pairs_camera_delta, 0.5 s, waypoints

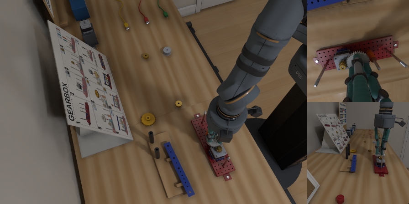R 204 116 831, 4 48 88, -78 -53 33, 22. Base. Camera 868, -5 -49 -87

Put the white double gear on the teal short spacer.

position x=+0 y=+3 z=+5 rotation rx=-0.1 ry=-0.1 rz=+0.0 grip=+15 | base forward=+0 left=+0 turn_left=+0.0
